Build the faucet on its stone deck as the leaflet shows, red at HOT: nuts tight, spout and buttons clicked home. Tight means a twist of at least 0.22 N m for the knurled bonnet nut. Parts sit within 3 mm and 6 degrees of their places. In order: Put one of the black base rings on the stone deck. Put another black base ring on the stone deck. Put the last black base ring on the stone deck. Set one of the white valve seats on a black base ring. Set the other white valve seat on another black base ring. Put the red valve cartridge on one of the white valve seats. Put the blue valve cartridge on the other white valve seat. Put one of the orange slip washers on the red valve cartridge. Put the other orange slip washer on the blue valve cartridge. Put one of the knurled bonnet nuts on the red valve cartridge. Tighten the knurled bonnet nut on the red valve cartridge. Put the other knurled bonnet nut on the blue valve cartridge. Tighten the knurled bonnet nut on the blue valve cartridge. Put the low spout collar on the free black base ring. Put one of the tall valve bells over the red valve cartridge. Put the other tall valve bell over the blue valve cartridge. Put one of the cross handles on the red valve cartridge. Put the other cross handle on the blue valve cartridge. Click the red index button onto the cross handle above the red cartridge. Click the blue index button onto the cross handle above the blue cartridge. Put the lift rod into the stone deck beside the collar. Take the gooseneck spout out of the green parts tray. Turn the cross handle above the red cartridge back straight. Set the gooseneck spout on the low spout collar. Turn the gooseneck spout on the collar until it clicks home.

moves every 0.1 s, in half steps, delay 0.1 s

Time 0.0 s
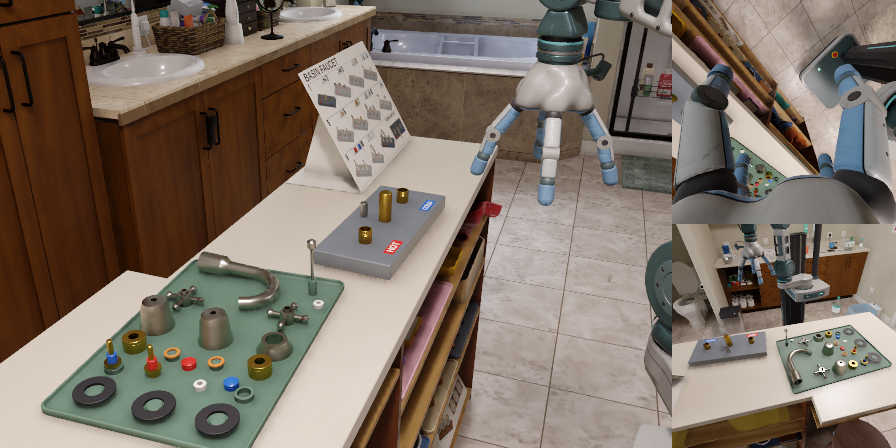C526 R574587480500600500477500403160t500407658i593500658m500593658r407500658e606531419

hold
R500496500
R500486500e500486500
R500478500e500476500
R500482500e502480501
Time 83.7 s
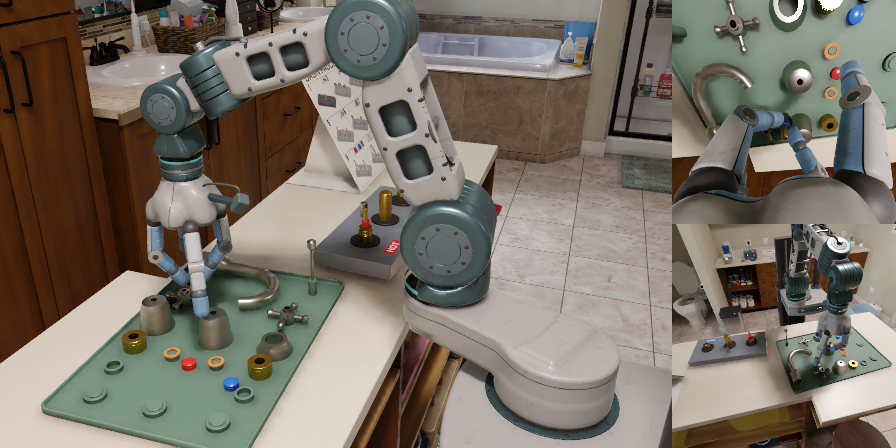C526 R446623472499600500405499470009t500486657i599500656m500514657r402500655e509532450

R575480585500506500500
R573478584500506500500
R573478584501506498500
R573480584501506498500
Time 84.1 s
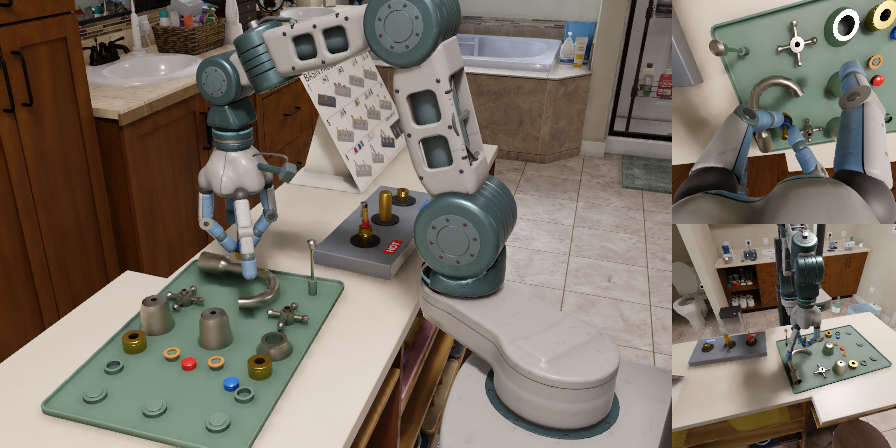C526 R462618490499600500404499473009t500486657i599500656m500514657r403500656e521530457

R573480584500506500500
R573480584500506500500
R575480585501506498500
R573480584501506498500
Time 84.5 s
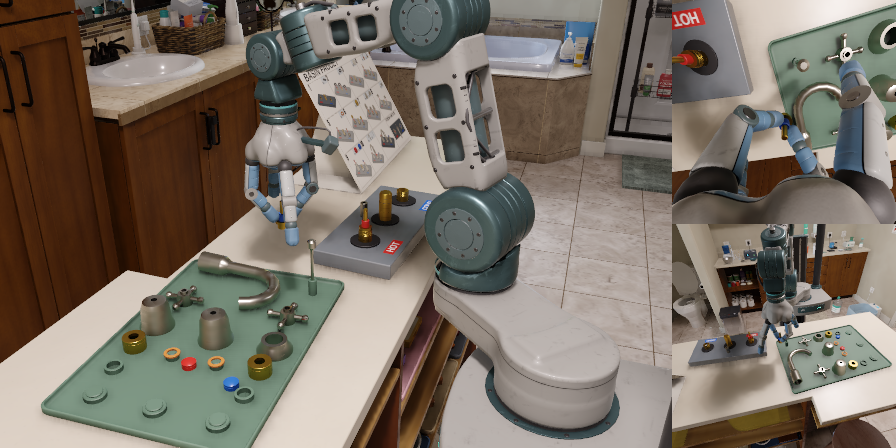C526 R477614508499600500403499477009t500486657i598500656m500514657r403500656e530530463

R574480582500506500500
R573480584500508500500
R573480584
R573480584501506498500
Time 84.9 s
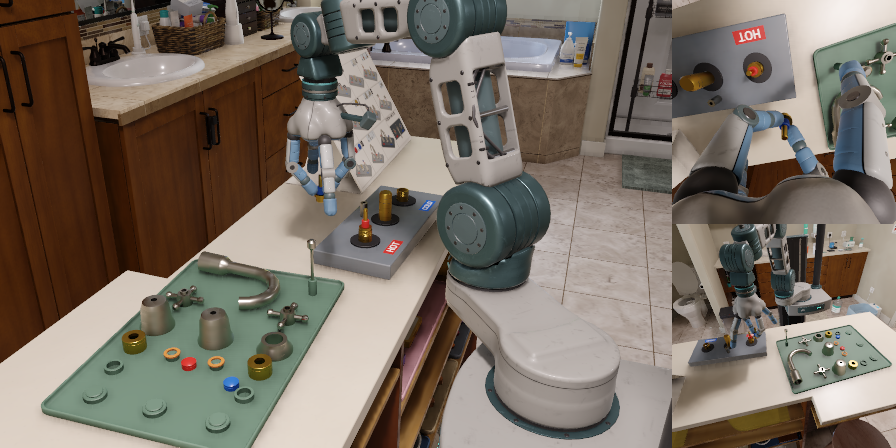C526 R493610526499600500402499482009t500486657i598500656m500514657r403500656e536531470

R573480584501506498500
R573480584500506500500
R573480584502506501500
R575480585502506501500
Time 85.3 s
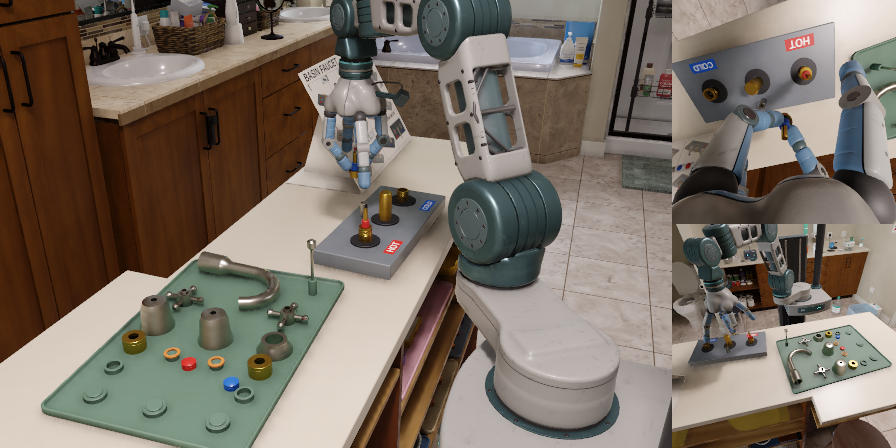C526 R509605545500600499401500486009t500486657i598500656m500514657r403500656e541534479

R575482585
R573492584501504498500
R571508580501504498500
R559538568502504501500
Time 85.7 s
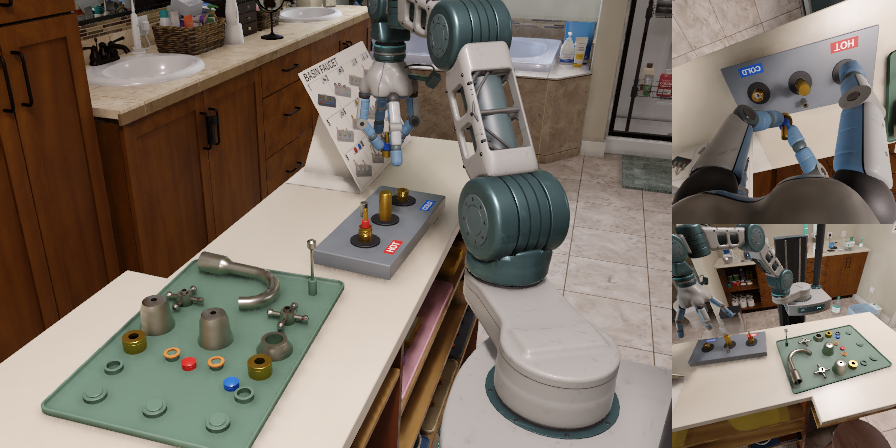C526 R524603563500600500401500489009t500486657i598500656m500514657r403500656e545540492

R544564553502504501500
R523572528
R506568510
R498552499
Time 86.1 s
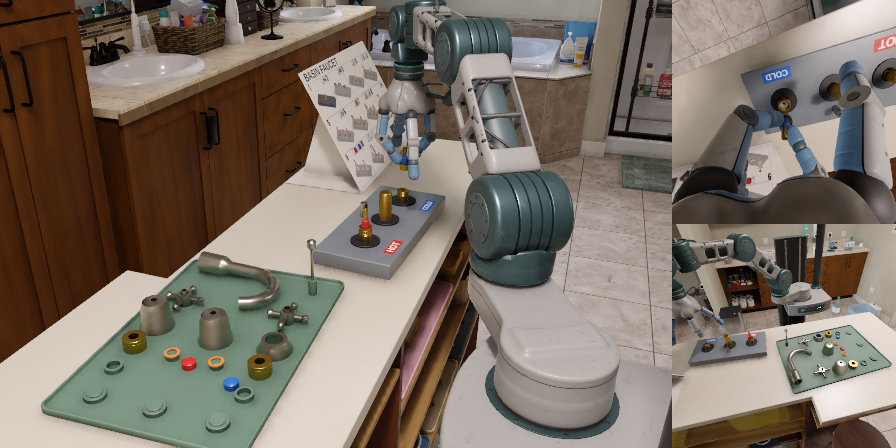C526 R533616572500600499400500491009t500486657i598500656m500514657r403500656e549548502

R496534498
R498518499
R498506499
hold
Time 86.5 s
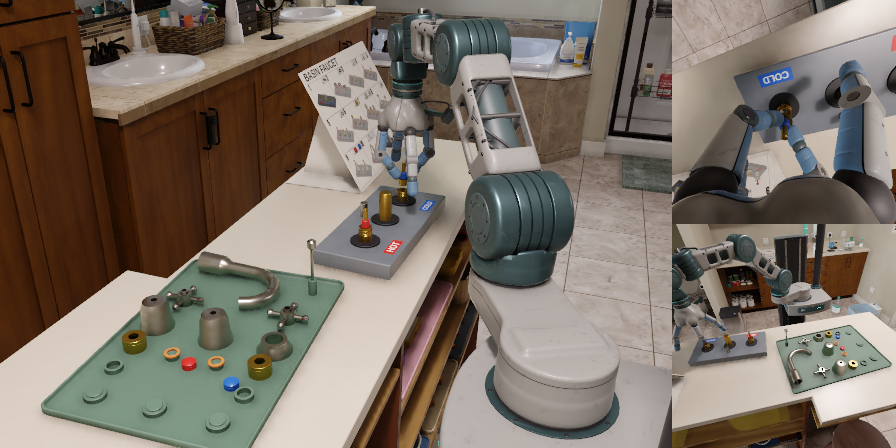C526 R533622572500600500400500491009t500486657i598500656m500514657r403500656e548549502

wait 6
R500502500
R500506500
R501510498
R499512497
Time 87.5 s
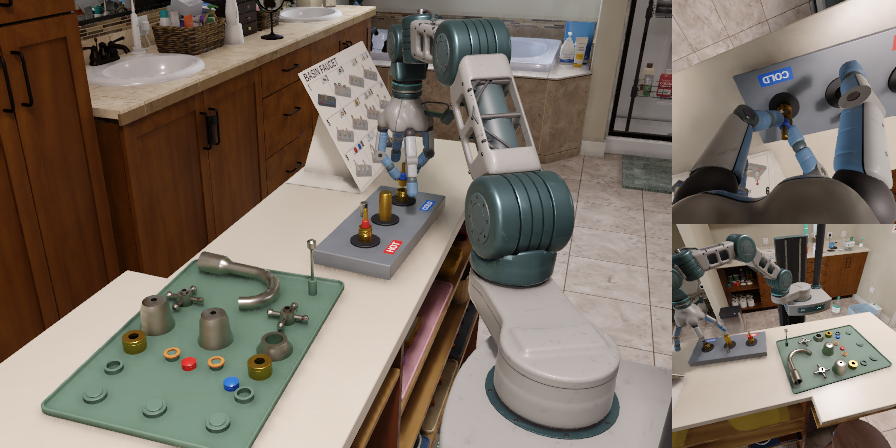C526 R532623572500600500400500491009t500486657i598500656m500514657r403500656e548549502

R499512497
R500512500
R500510500
R500510500
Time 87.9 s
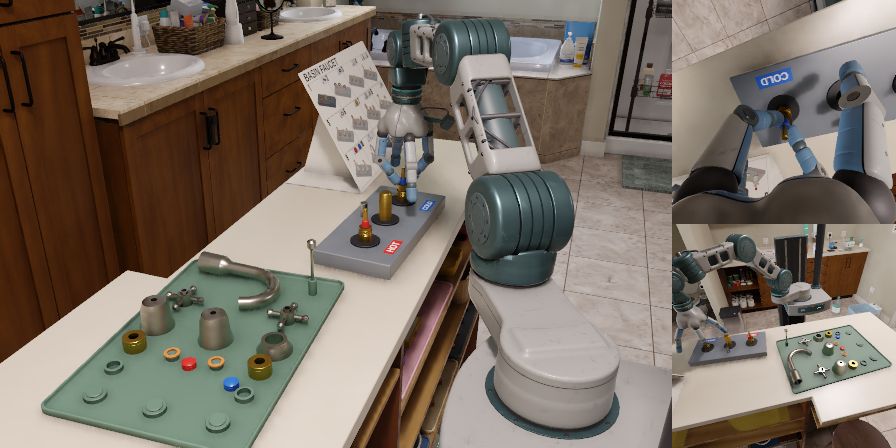C526 R532625572500600500400500491009t500486657i598500656m500514657r403500656e548549503

R500510500
R500508500
hold
hold
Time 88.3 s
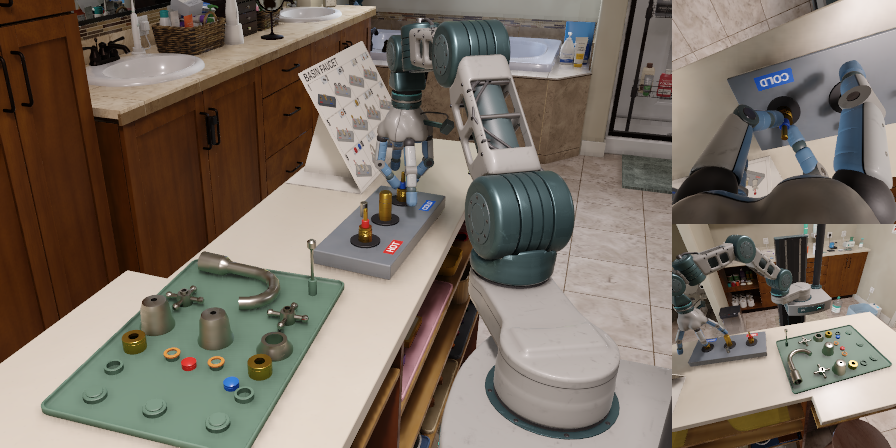C526 R532627572500600500400500491009t500486657i598500656m500514657r403500656e548549503

Rt500504498m500492496
Rt500501500m500499500
Rt500498500m500502500
Rt500496500m500504500
Rt500494500i505500498m500506500r495500498
Rt500494500i514500492m500506500r484500491
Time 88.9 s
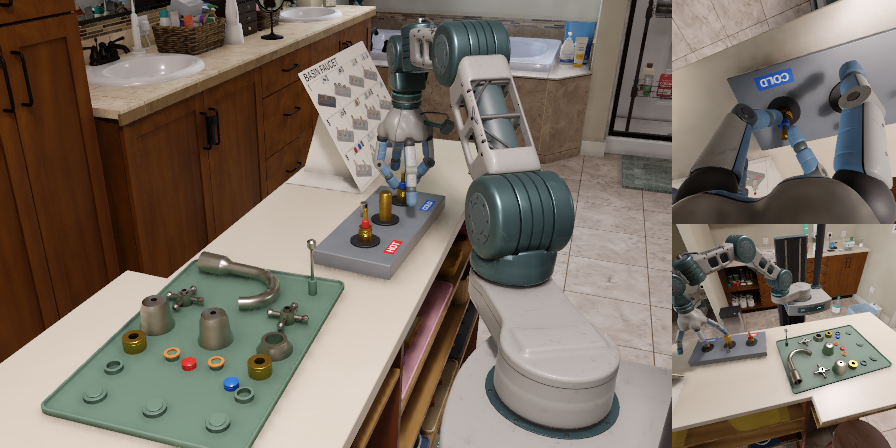C526 R532627572500600500400500491015t500483657i599500656m500517657r403500656e548549503

Rt500496500i518500488m500504500r482500489
Ri514500490r481500487
R500494500r487500491
R500478500i506500495r491500493
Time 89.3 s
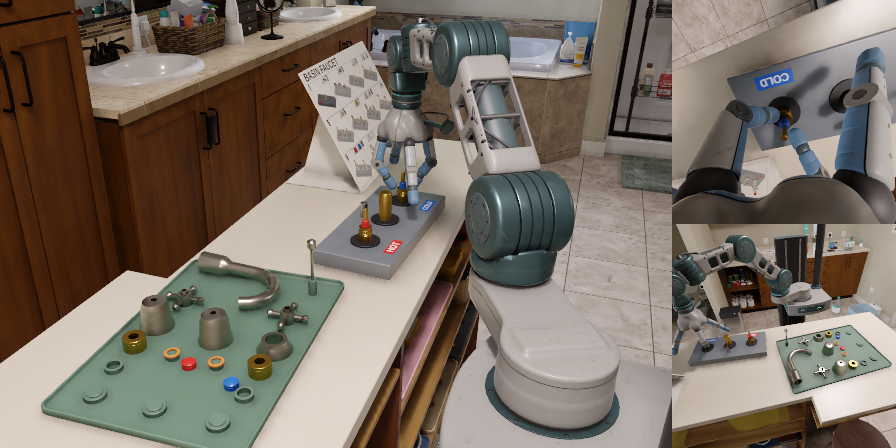C526 R532627572500600500400500491024t500478657i615500646m500522657r384500644e548549503

R495458493i508500493r495500495
R482442475
R464442454e493464458
R444460430500502500500r499500499e489458444
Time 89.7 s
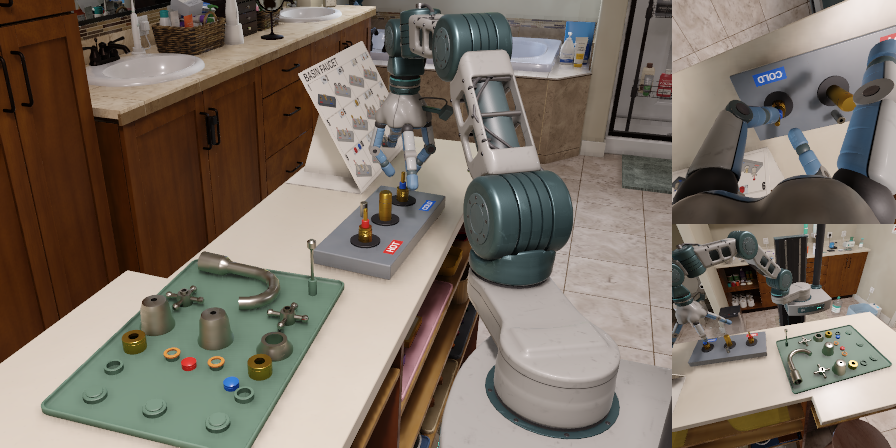C526 R530618569500600501400500491024t500478657i623500639m500522657r377500639e548546500

R436480416
R431494409
R429502408498500499500
R431506409498502499500
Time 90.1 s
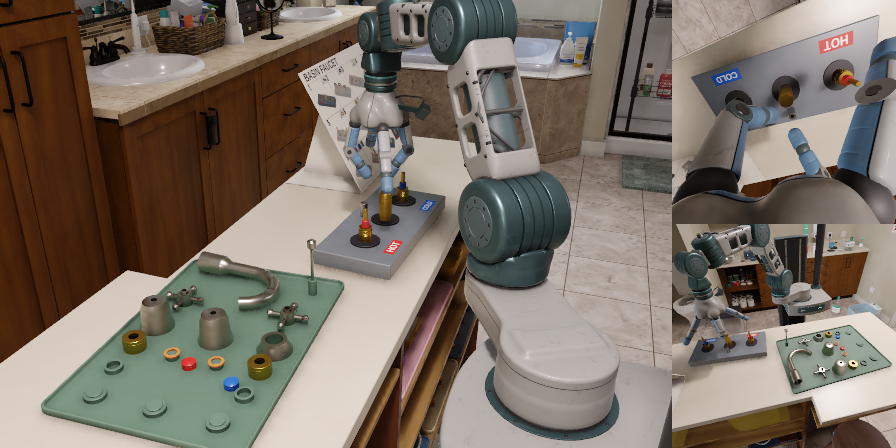C526 R516614551500600501400500492024t500478657i624500638m500522657r376500639e545537486

R432506410
R431506409
R430506411
R430506411497502501500
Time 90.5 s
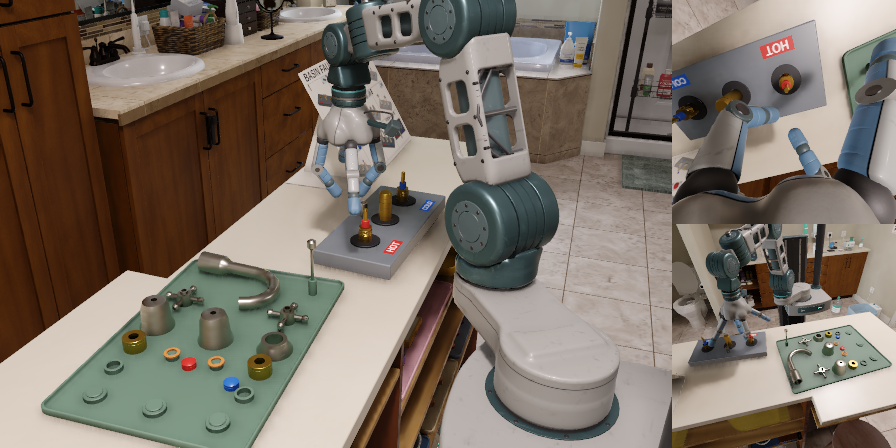C526 R502616531500600501400500493024t500478657i624500638m500522657r376500639e540532474

R431504409
R431504409
R430506411500502500500
R431506412
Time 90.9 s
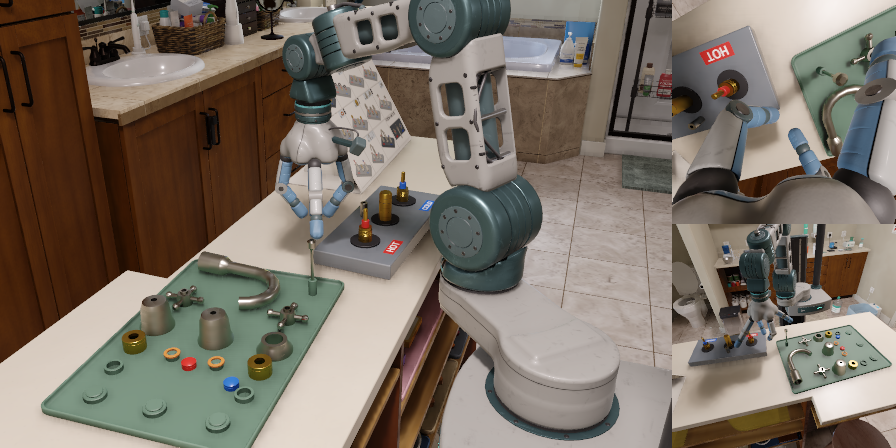C526 R487617512500600501400500495024t500478657i624500638m500522657r376500638e536529464

R432506410
R431506409
R431506409498502499500
R430506411
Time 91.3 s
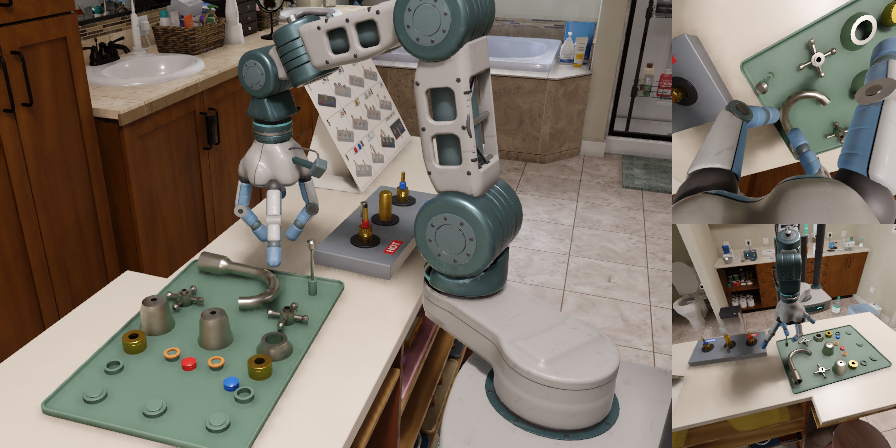C526 R472618492500600501400500496024t500478657i624500638m500522657r376500638e530529456

R431506412e466502479
R432506410499500502500
R432506410499502502500
R431508409
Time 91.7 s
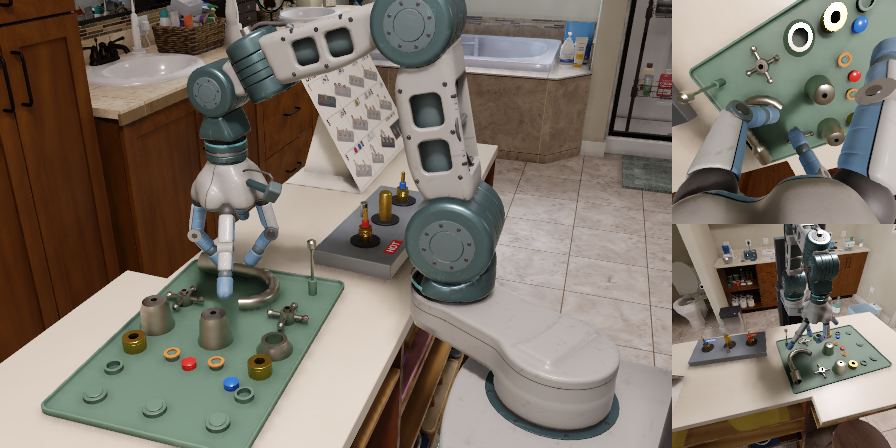C526 R458619473500600501400500497024t500478657i624500638m500522657r376500638e522529450

R431512412
R435520418
R444530430
R458540446
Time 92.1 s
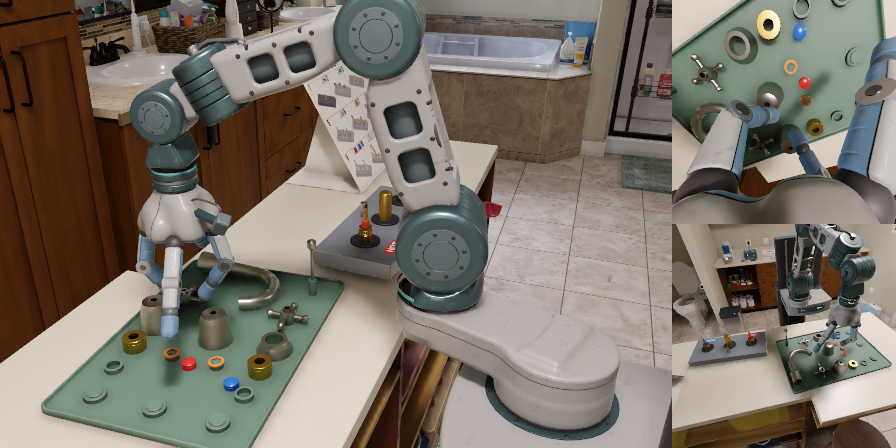C526 R444623454500600500400500498024t500478657i624500638m500522657r376500638e511531444

R475540466499502502500
R488534485
R497524496
R500512500
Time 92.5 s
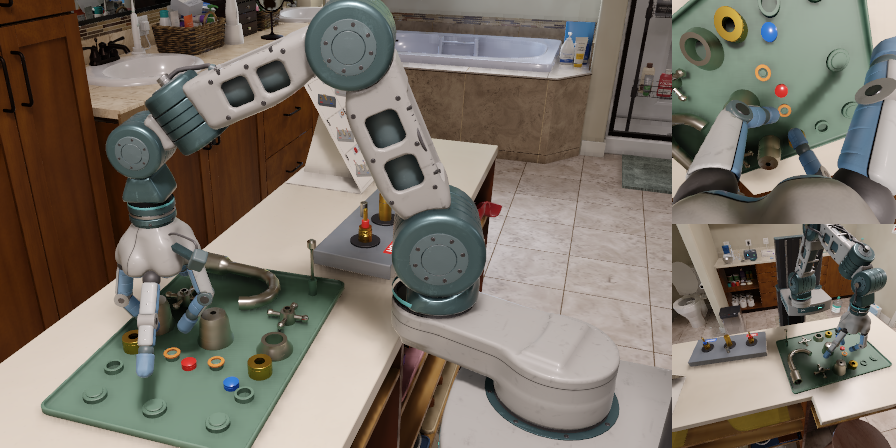C526 R439631447500600500400500499024t500478657i624500638m500522657r376500638e503533440

hold
hold
hold
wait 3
R499510502
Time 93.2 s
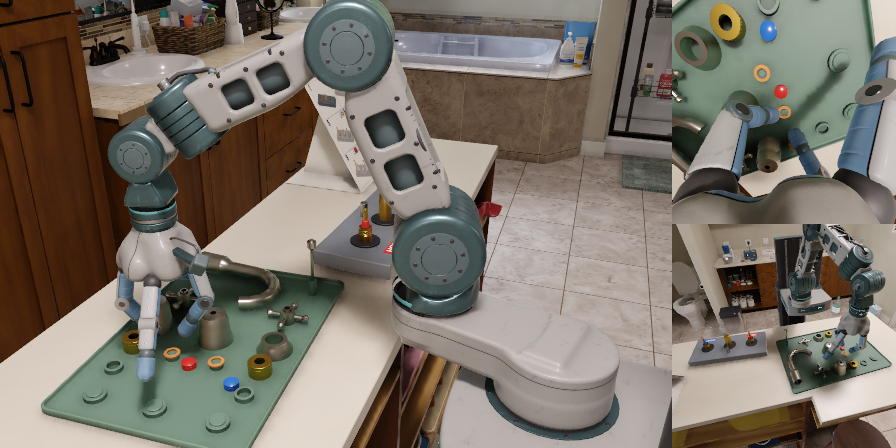C526 R439632447500600500400500499024t500478657i624500638m500522657r376500638e503533441

R499520502
R499528502
R500530500
R500526500
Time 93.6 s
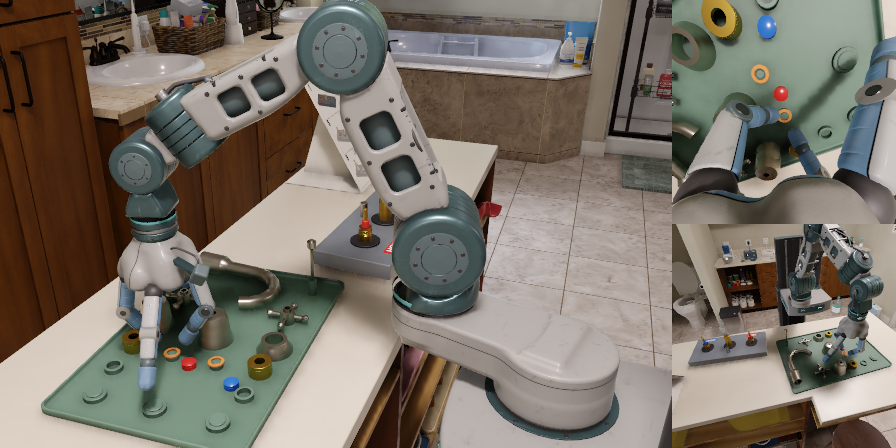C526 R439636448500600500400500499024t500478657i624500638m500522657r376500638e501534441

R500518500
R500508500500498500500
hold
R500500500
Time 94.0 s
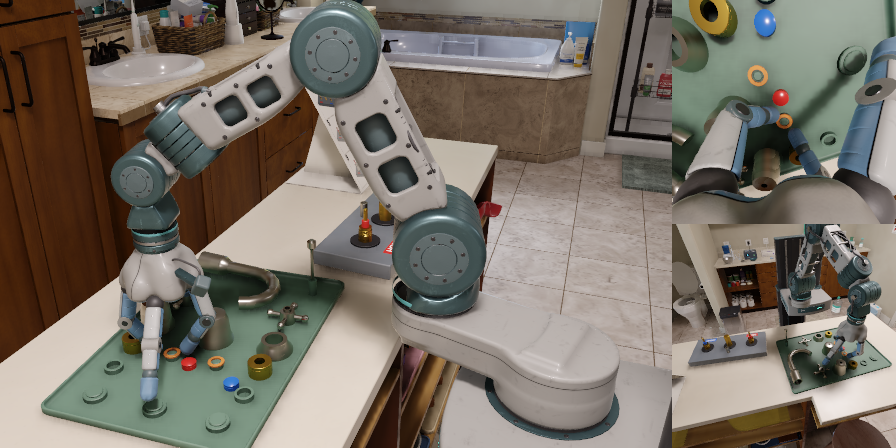C526 R439640448500600500400500498024t500478657i624500638m500522657r376500638e499535441

hold
Rt500504500m500495500
hold
Rt500505500
Rt500505500m500495500
Rt500505500m500495500
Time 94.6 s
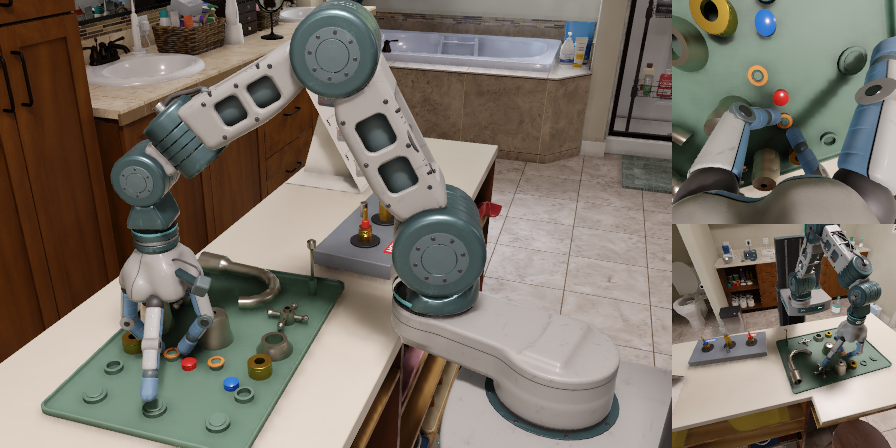C526 R439640448500600500400500498016t500482657i624500638m500518657r376500638e499535441

Rt500505500m500495500
Rt500505500m500495500
Rt500505500m500494500
Rt500505500m500494500
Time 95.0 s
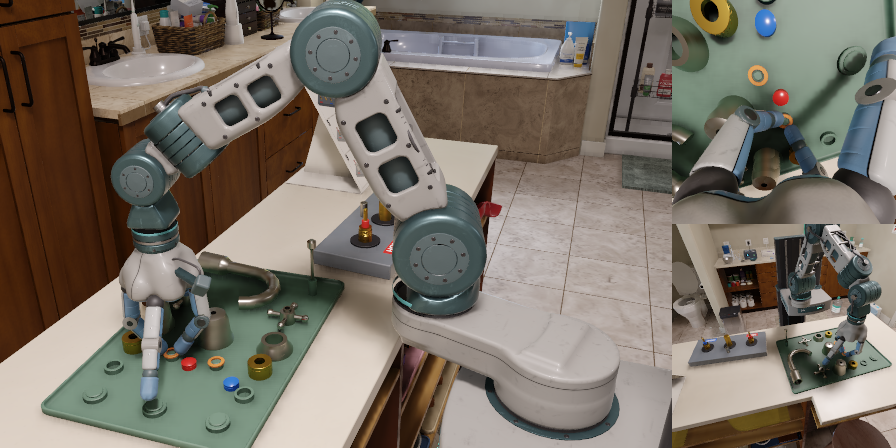C526 R439639448500600500400500498007t500488658i624500638m500514658r376500638e499535441

Rt500500499m500494500
Rt500503498i499500501m500495497
Rt500507496i495500504m500491494r503500502
Ri493500506m500491493r507500506
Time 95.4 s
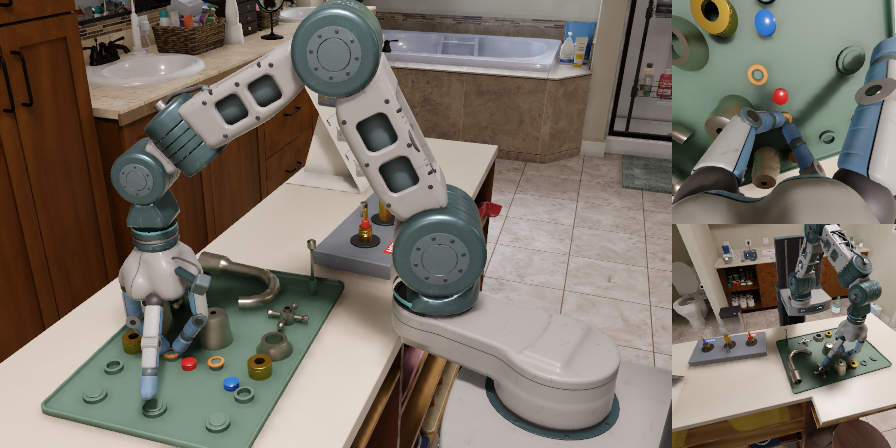C526 R438639448499600500400499498003t500488658i624500638m500510659r376500638e499535441

Rt500508496
Ri493500505r507500505
Ri493500505r507500505
Ri493500505r507500505
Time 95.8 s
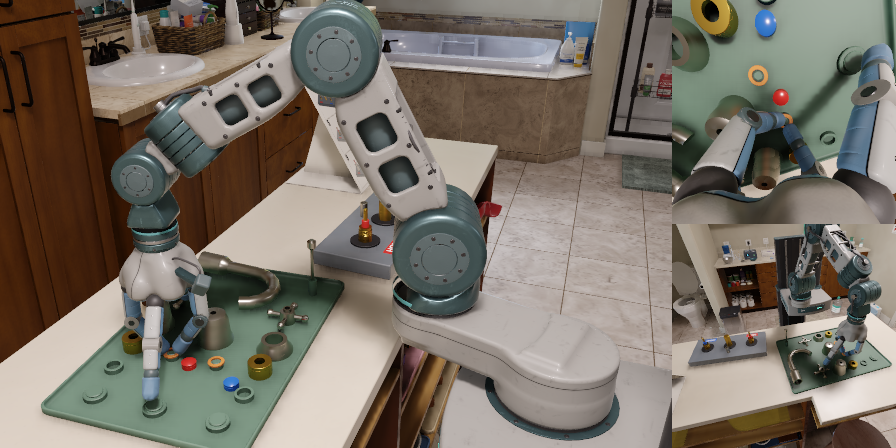C526 R439639448500600500400500498003t500489658i617500644m500511658r383500644e499535441

R500500500i493500505m500489495r507500505
R501486503i493500505r507500505
R505468507i493500504r507500504
R522448523i493500504r507500504
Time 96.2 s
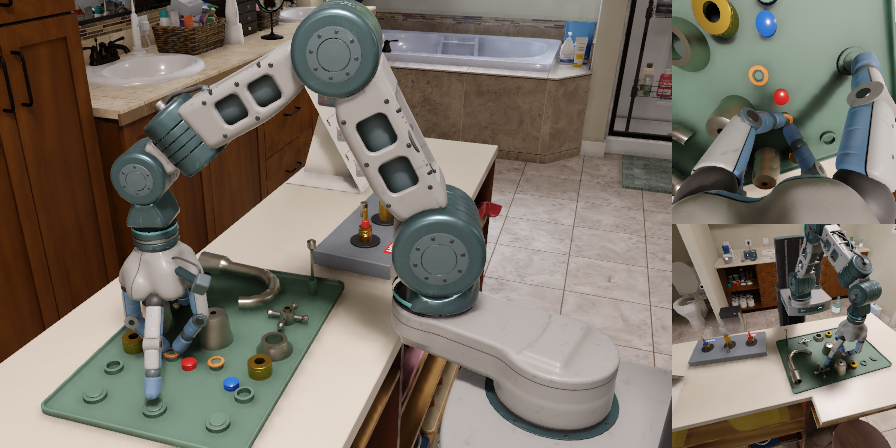C526 R439638448500600500400500498003t500489658i609500650m500512658r391500650e500535441

R539438541i494500503r506500503
R557442560i493500503r506500503
R567454570
R572464577i496500502r504500502
